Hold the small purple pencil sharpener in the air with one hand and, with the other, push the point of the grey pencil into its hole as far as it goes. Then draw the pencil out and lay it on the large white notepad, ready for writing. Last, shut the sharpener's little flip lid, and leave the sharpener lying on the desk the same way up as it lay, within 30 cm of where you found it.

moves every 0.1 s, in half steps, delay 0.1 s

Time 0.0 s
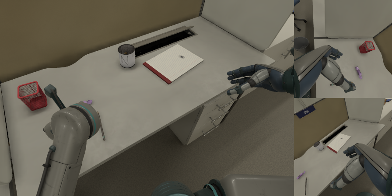C551 R564593338421560511535529589093t515490622i521603619m504605623r487605619l472601598e676561282 L439615322491558581577452543093t515510622i521397619m504395623r487394619l472398598e457617219

hold
Lm500501500
Li498500500m500515501r500508502l500502501
Li496500500m500539494r500536501l501519507
Li495500500m501558477r501558485l504543503
Lm502552466r503561465l509561482
Lm502531470r504540462l509549468
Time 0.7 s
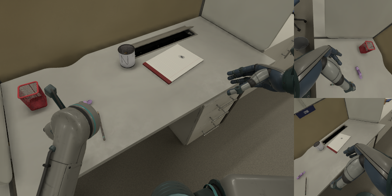C551 R564593338421560511535529589093t515490622i521603619m504605623r487605619l472601598e676561282 L439615322491558581577452543075t515510622i517397619m505444612r487441615l474428605e457617219

Li499500500m501511483r503517471
Lm501503493l503508483
Ll502502494
Rm500499500 Lr500501498
Ri498500500m500485501r500493502l500498501 Lr500500498l501500499
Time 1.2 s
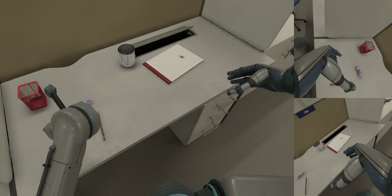C551 R564593338421560511535529589093t515490622i521603619m504605623r487605619l472601598e676561282 L439616322491558581577452543065t515510622i516397619m506463587r491468579l481468572e457617219

Ri496500500m500461494r500464501l501481507
Ri495500500m501442477r501442485l504457503 Lr500500499
Rm502448466r503438464l509439482
Rm502469470r504460461l509451468
Ri499500500r503483471l507473470
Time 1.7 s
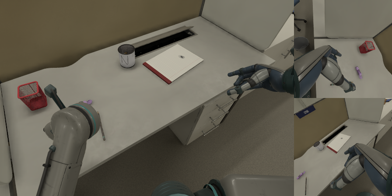C551 R564593338421560511535529589068t515490622i516603619m505543598r490540599l477548596e676561282 L439615322491558581577452543065t515510622i516397619m507464587r491468578l482468571e457617219

Rm501497493
Rt500501500i500499500 Lt500499500i500501500
R503500503t500512500i499489503r500500497l501500497 L496494506504502505500t500488500i499511503
R506498506l501500498 L486486515509506514500t500488500
R507498508t500511500r500500499 L474472530516512528500t500489500i500508502
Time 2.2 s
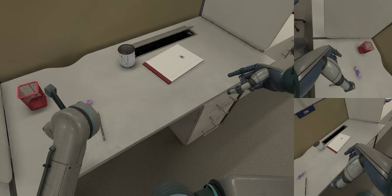C551 R565593339421560511535529589056t515496622i515598620m506537587r491532579l481532572e676561282 L438615323491556582579453541056t515504622i515402620m507464587r491468578l482468571e457617219

R507498508t500508496i500494499 L462458545526520544500t500492496i500506499
R504498507t500511488i500490490 L457450553531524553500t500489488i500511490
Rt500510487i501487484 L462446555533526559500t500490487i501513484
Rt501510488i502489485 L473446551532530561500t501490488i502511485
Rt502511492i502490492 L485448548529532560500t502489492i502509492
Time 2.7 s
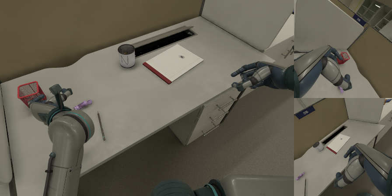C551 R566593340421560511535529589031t515513611i515581611m506537587r491532578l481532571e676562282 L429601337490530595598487515031t515487611i515419610m507464587r491468578l482468571e460626220

Rt502511495i502490497 L494452544527532560500t502489495i502510498
Rt501511497i501494499 L505456540525534561500t501489497i500506500e510518503
Rt500504499i500494500 L517466538523538562500t500496499i500505500e502504499
Rt500503500i500496500 L526476533520540563500t500497499i500504499e497498503
Rt500501500 L533486529515540562500
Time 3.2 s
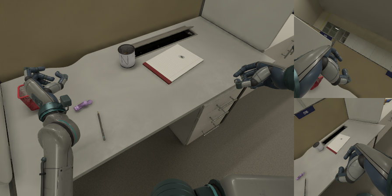C551 R566593340421560511535529589012t517526604i517570605m507536587r491532578l481532571e676562282 L431589349512508599590542485012t517474604i517430606m507464587r491468578l482468571e463632221

L540496524511542562500
Rt500499499i501497499 L545510520506544561500t500501500i500502500l501500499
Rt500504498i501493497m500499497r500499497l501500498 L548522515504546562500t500496498i501507497m500501497r500501497l501501497
Rt500501499i500497499m500500499r500500499l501500500 L548534509500548561500t500499500i500503499m499500500r500500499l501500500
Ri499502501m500500501 L546546503495548559500t500494498i501507497m500501497r500501496l501500498
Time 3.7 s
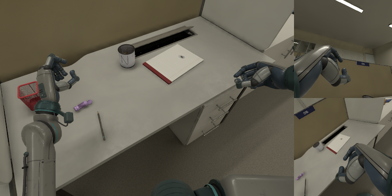C551 R566593340421560511535529589006t517529603i518563604m507536585r491531577l482532570e676562282 L443591354543518588541583463006t517471603i518436604m507464585r491469577l482468569e457625224

Rt500499501r500500501 L541556496490548558500t500501501i499496502m500499502r500500501l500499502
L535564492489548559500
Ri500501500 L528572484484550558500i499495502m500499502
L520576478482548557500
L509580471479548556500
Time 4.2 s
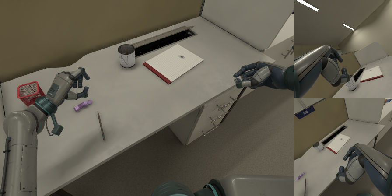C551 R566593340421560511535529589008t517528604i518567605m507536587r492531578l482532571e676562282 L453609350558554561474583450008t517471604i518433605m506463587r491469578l481468571e449613232

L500582464475550557500
L490582459473548556500
L481580456471546552500
L481574462473540545500
L488570477478530535500
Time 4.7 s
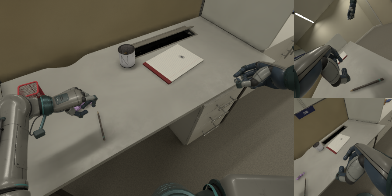C551 R566593340421560511535529589008t517528604i518567605m507536587r492531578l482532571e676562282 L451633338540589522421546459008t517472604i518433605m506463587r491469578l481468571e444604243

L501564496486518522500
L512558511495508510500
L514546516
L511530513
L507516508
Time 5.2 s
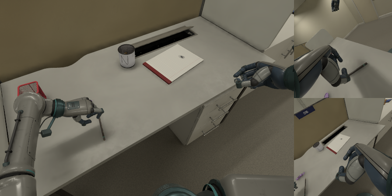C551 R566593340421560511535529589008t517528604i518567605m507536587r492531578l482532571e676562282 L452648339529595511411531466008t517472604i518433605m506463587r491469578l481468571e443602250

hold
L500502500
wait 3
R501502502
R505508509504500494500
R512518523511498488500
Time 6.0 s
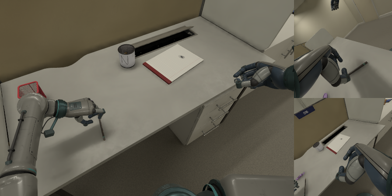C551 R566593341421561511535529589008t517528604i518567605m507536587r492531578l482532571e676562282 L452649339529595511411531466008t517472604i518433605m506463587r491469578l481468571e443602250

R518530540516496480500
R526544552522496471500
R533554559528494465500e491504518
R539560563532492457500e494504519
R545566563532490453500e490504520
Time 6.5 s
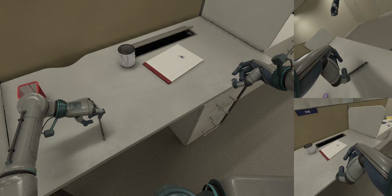C551 R573604353437575521533502594008t517528604i518567605m507536587r492531578l482532571e675562285 L452649339529595511411531466008t517472604i518433605m506463587r491469578l481468571e443602250

R546570560535486448500e490504520
R545570552534484444500e489504523
R543564545530482445500
R540560535527482449500
R534554526524482454500
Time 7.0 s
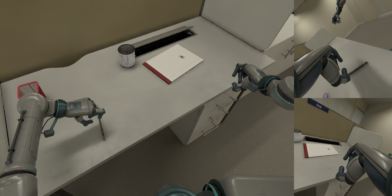C551 R586623368472588539509462592008t517528604i518567605m507536587r492531578l482532571e672563290 L452649339529595511411531466008t517472604i518433605m506463587r491469578l481468571e443602250

R527542518519484462500
R519532512514488472500
R513522506511492482500
R507510502505496490500
hold
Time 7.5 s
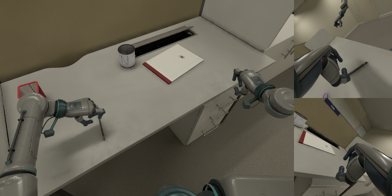C551 R592632373492586550486450585008t517528604i518567605m507536587r492531578l482532571e671563293 L452649339529595511411531466008t517472604i518433605m506463587r491469578l481468571e443602250

R500500500
hold
hold
L501506504496500508500
L503512508493500517500
L506518513489500529500
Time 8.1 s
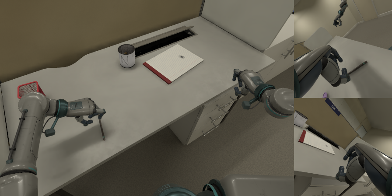C551 R592632373492587549486450585008t517528604i518567605m507536587r492531578l482532571e670563293 L452650340525596509410527465008t517472604i518433605m506463587r491469578l481468571e443602250

L508524516486498534500
L507526514490498531500
L503526509493498523500
L501526504496500512500
L500526500
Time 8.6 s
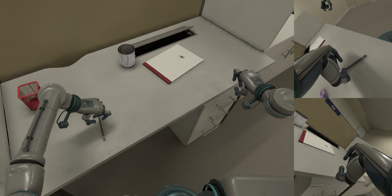C551 R592632373492587549486450585008t517528604i518567605m507536587r492531578l482532571e670563293 L453657342501600500407501463008t517472604i518433605m506463587r491469578l481468571e443600254

L500522500
L500516500
L500508500
hold
hold
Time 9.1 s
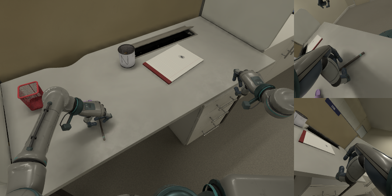C551 R592632373492587549486450585008t517528604i518567605m507536587r492531578l482532571e670563293 L453661342500600500407500463008t517472604i518433605m506463587r491469578l481468571e443600255

L500500500
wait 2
L500502500
L502504499
L504508499
L501510497
L499512498
L500512500
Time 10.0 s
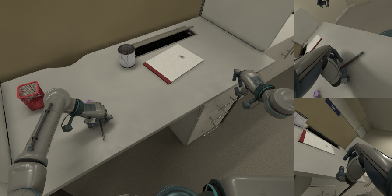C551 R592632373492587549486450585008t517528604i518567605m507536587r492531578l482532571e670563293 L453664342500600500407500463008t517472604i518433605m506463587r491469578l481468571e443600255

L500512500
L500510500
L500498500
hold
hold
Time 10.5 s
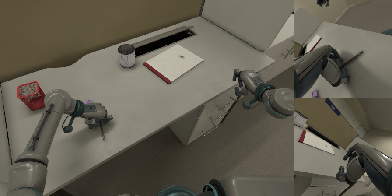C551 R592632373492587549486450585008t517528604i518567605m507536587r492531578l482532571e670563293 L453664342500600500407500463008t517472604i518433605m506463587r491469578l481468571e443600255

hold
L500500500
hold
hold
L500502500
L500504500
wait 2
Lt500495500i500504500
hold
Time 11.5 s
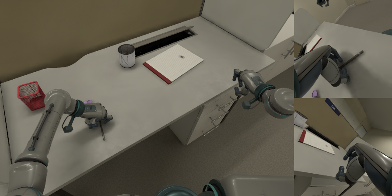C551 R592632372492587549486450585008t517528604i518567605m507536587r492531578l482532571e670563293 L453664342500600500407500463008t517472604i518434605m506463587r491469578l481468571e443600255

hold
Lt500498500i501504499
Li501504499
Lt500501500i501504499
Lt500504500i500504500
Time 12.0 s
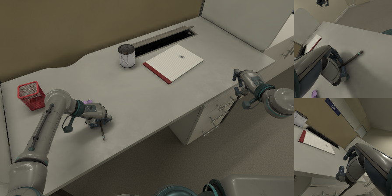C551 R592632373492587549486450585008t517528604i518567605m507536587r492531578l482532571e670563293 L453665342500600500407500463000t517466604i519439604m506463587r491469578l481468571e443600255

Li500504500
Li500504499
L500502500i501504499
Lt500498499i500501499r500500499l501500500
Lt501495499i501503499m500502496r500501496l501501497
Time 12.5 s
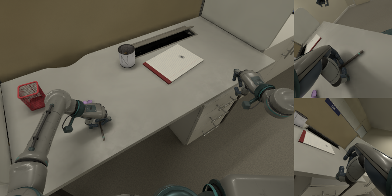C551 R592632373492587549486450585008t517528604i518567605m507536587r492531578l482532571e670563293 L453665342500600500407500463001t517470604i519445603m506464587r491469578l481468571e443600255

Lt500494499i500502499l502501496
Lm500502496r500501496
Lt500496499i500503498m500502496r500501496l502501496
L500502500m500502496r500501496l501501496
Li501504498m500501496r500501496
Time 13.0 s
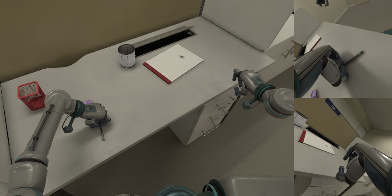C551 R592632372492587549486450585008t517528604i518567605m507536587r492531578l482532571e670563293 L453665342500600500407500463000t518464603i520447602m507466581r492470574l483469565e443600255

L500504500m500501496r500501496l501500497
Lm500501496r500501496l501500497
Lm500501496r500501496
hold
Lm500500497r500500497l500499499
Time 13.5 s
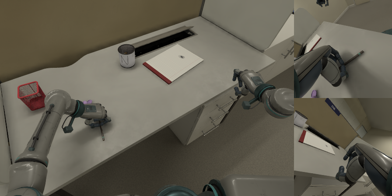C551 R592632372492587549486450585008t517528604i518567605m507536587r492531578l482532571e670563293 L453665342500600500407500463000t518463603i520448602m507468575r492472568l483470560e443600255

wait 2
L500498500
L500494500r500499498l501500500
L500482500
L502470499500498500500
L510460503503494497500
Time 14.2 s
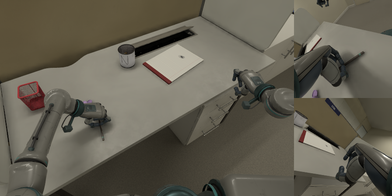C551 R592632373492587549486450585008t517528604i518567605m507536587r492531578l482532571e670563293 L453663342500600500407500463000t518463603i520448602m507468573r492471566l483469559e443600255

L520456508506488494500
L544466517511474483500
L565480524517460475500
L577488528522454471500
L583490531524450471500
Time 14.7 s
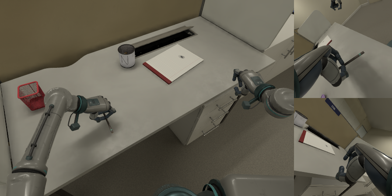C551 R592632373492587549486450585008t517528604i518567605m507536587r492531578l482532571e670563293 L462654346510599509416513447000t518463603i520448602m507468573r492471566l483469559e443602248

L587492531519448476500
L587494531515448482500
L570496527511460490500
L553498520507470496500e495466510
L543500515502476499500e494466519
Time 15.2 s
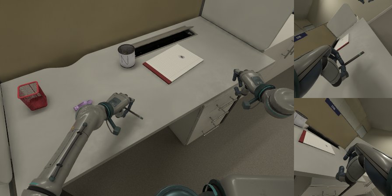C551 R592632373492587549486450585008t517528604i518567605m507536587r492531578l482532571e670563293 L485652356518593531453536420000t518463603i520448602m507468573r492471566l483469559e445600240

L542502513502480499500e495482523
Re502502499 L543500515502480499500e495504523
L548500517500476500500e498524530
L551498520498470501500
L553500524498468501500
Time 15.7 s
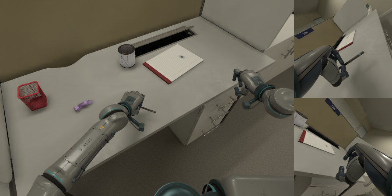C551 R592632372492587549486450585008t517528604i518567605m507536587r492531578l482532571e670563293 L496652359513593534468536412000t518463603i520448602m507468573r492471566l483469559e444600246

L557500525496466499500
L568502532487460498500
L581504538476454498500
L586508542467450497500e561422689
L588510542465450497500
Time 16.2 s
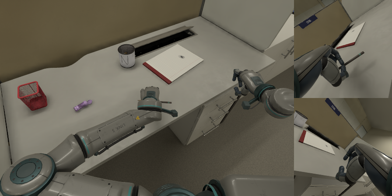C551 R592632372492587549486450585008t517528604i518567605m507536587r492531578l482532571e670563293 L513653367503597526501526403000t518463603i520448602m507468573r492471566l483469559e445595276

L579514534468456498500
L566518526472464497500e595458603
L541526515482476498500
L517534507
L503534501498498501500
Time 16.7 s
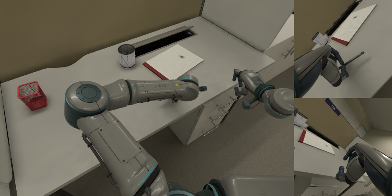C551 R593632373492587549486450585008t517528604i518567605m507536587r492531578l482532571e670563293 L531658374500600500536500407000t518463603i520448602m507468573r492471566l483469559e467581309

L500524500
L502512499
hold
hold
hold
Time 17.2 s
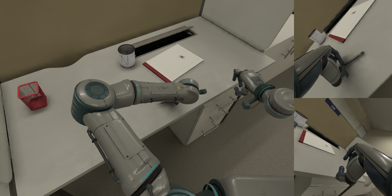C551 R592632373492587549486450585008t517528604i518567605m507536587r492531578l482532571e670563293 L531663374500600500537500407000t518463603i520448602m507468573r492471566l483469559e469582311

L498504501
L500508500
L500512500
L500512500
L500510500
L500500500
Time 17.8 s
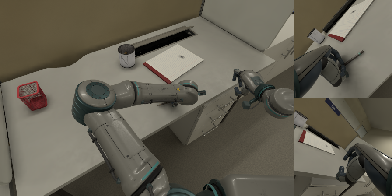C551 R592632373492587549486450585008t517528604i518567605m507536587r492531578l482532571e670563293 L531665374500600500537500407000t518463603i520448602m507468573r492471566l483469559e469583311

hold
hold
hold
hold
hold
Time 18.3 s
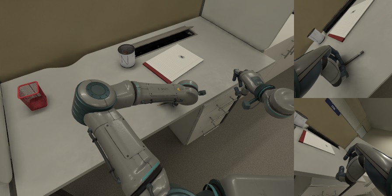C551 R592632372492587549486450585008t517528604i518567605m507536587r492531578l482532571e670564293 L531665374500600500537500407000t518463603i520448602m507468573r492471566l483469559e469583311

Lt500498499i500502499
Lt500499500i500501500
Lt500501500i500499500r500500499
Lt500504501i500497500r500500501
Lt500506501i500495501r499500500
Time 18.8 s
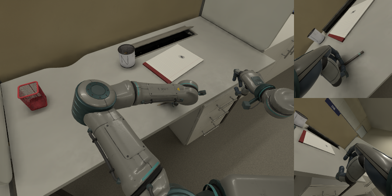C551 R592632372492587549486450585008t517528604i518567605m507536587r492531578l482532571e670563293 L531665374500600500537500407000t518463603i520447602m507468573r493471566l483469559e469583311

Lt498511500i498485503m500499506r499500504l499499504
Lt498511502i498488503m500498509r499499507l499499505
Lt498511502i498491502m500497509l499499506
Lt501501500i498495501m500497508r500498506l500500506
Lt500497499i498496501r500499505l500500507
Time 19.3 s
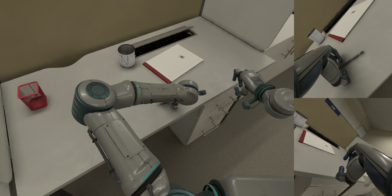C551 R592632372492587549486450585008t517528604i518567605m507536587r492531578l482532571e670563293 L531665374500600500537500407012t516476605i519434604m507465582r492470573l482468564e469583311

Lt501499499i499499500m500499504
Lt500497499i500503500m499500500r499500500l501500502
Lt501497499i501504499m500502496r500501496l501500497
Ll502501496
R496500501 L499500498t501499500i500498501m500499502r500499501l500499502
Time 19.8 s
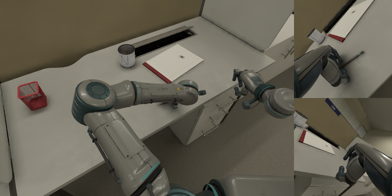C551 R592632373492587549486450585008t517528604i518567605m507536587r492531578l482532571e670563293 L531665374500600500537500407006t517472603i518436604m506465583r491469576l482469567e469583311

R477502500497498499500 L499492498t500500501i499496502m500499503r500499503l500499502
R451506500495494498500 L498480501i499495502l499499504
R418510501490490497500 L494464500i499498501m500499502
R395514502489488498500e423484558 L482450498501500497500
R384514502489486498500e416492558 L456438494503496497500i500501500
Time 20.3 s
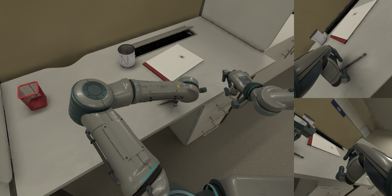C551 R579634372491589544481455587008t517528604i518567605m507536587r492531578l482532571e662560300 L530659374500600500537500407008t517471604i518432605m507464586r492469578l482468570e468581310

R384514500487486498500e414496553 L427430489504492494500
R383514498486486496500e413500547 L406438486506492494500
R387516499488486496500e414508540 L395454483508490493500
R405524501491490499500 L389474483508490491500
R427532502494494500500 L382490483508490491500
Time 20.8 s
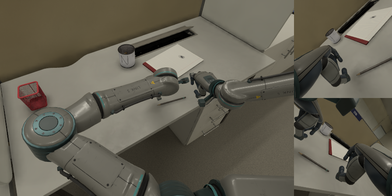C551 R549638372489594532468466589008t517528604i518567605m507536587r492531578l482532571e639560313 L508644371506600506544503410008t517472604i518433605m507464587r492469578l481468570e452583290

R443538501496494499500 L382498481508488491500
R451542500 L379498480509488490500
R462536500 L381498480510488492500
R473526501500498500500 L382498481508488493500
R487512500 L382496481508490491500e504548420
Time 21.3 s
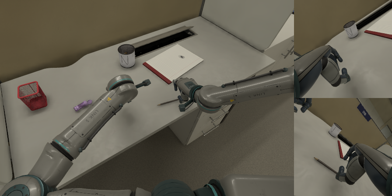C551 R535648372489595529465469589008t517528604i518567605m507536587r492531578l482532571e624566319 L476643366513598515553506415008t517472604i518433605m507464587r492469578l481468570e443600261

L382496481509490490500e509536434
L382498481510488492500e512536443
L383498481510488492500
L390500483508490493500
R500502500 L400506486506490494500
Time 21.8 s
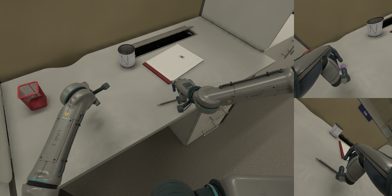C551 R534649372489595529465469588008t517528604i518567605m507536587r492531578l482532571e622567320 L444642361520595525562508422008t517472604i518433605m507464587r492469578l481468570e445611244

L418510488506492494500
L433514489505494496500
L449514492503494497500
L464512493
L482506496502498499500
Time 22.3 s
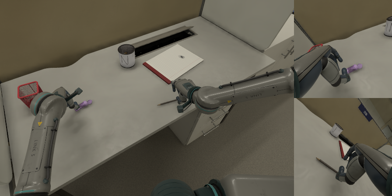C551 R534649371489595529465469588008t517528604i518567605m507536587r492531578l482532571e622567320 L425645359522593530567508426008t517472604i518433605m507464587r492469578l481468570e447614240

hold
L500500500
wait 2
Lt500501501i500499502
Lt501506507i499491509m499496507
Lt502518515i501478514m498481526
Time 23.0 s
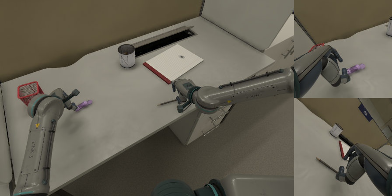C551 R534649372489595529465469588008t517528604i518567605m507536587r492531578l482532571e622567320 L424645358522592531567509426009t517472605i518432607m506464587r492469578l481468570e447614240

Lt497529516i504468511m498452535
Lt495531511i505474505m500443528
Lt498520504i505488501m502456512
Lt500511500
Li502498499m501487499
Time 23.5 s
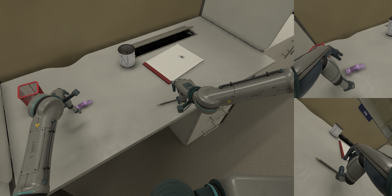C551 R534649372489595529465469588008t517528604i518567605m507536587r492531578l482532571e622567320 L424645358522592531567509426091t516508622i523399620m506403624r492469578l481468570e447614240

Lt499502500
R498504501496500499500 L501504502t499488500i501511503m500510500
R497510503488502496500 L501512504i500511503m500511500
R496518506480502492500 L500522506i500511503
R494526508471502489500e484518508 L499532509t500490499i500512501m500510499
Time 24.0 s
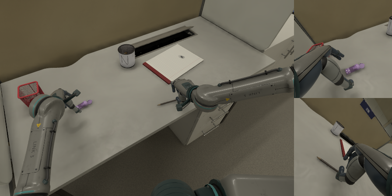C551 R534651372491597523465475590008t517528604i518567605m507536587r492531578l482532571e621567320 L424647359522592531567509426076t515499622i524408622m506408624r492469578l481468570e447614240

R494530508468502488500 L501536510t500490500i500512501m500511500
R494532506471502491500 L503532509t500490500i500512500m500512500
R495530504481502494500 L505526509t500492500i500503500m500505500
R498528501 L504522507t500494500i500501500m500506500
R500524500497500499500 L504518505t500494500i500502500
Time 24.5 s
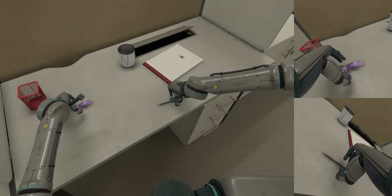C551 R532659372500600501465499594008t517528604i518567605m507536587r492531578l482532571e616573322 L425655361522592531567509426050t515486622i524421623m506420623r492469578l481468570e446614242

R500518500 L504512505t500503500m500503500r500500499l501500500
R500510500 Lt500499499i499507499m500504499r500501496l501500497
R500504500 L501502502t500499500i500501500m500500499r499500500l501499501
L500500500r500500501
Lt500499500i500499500m500499500
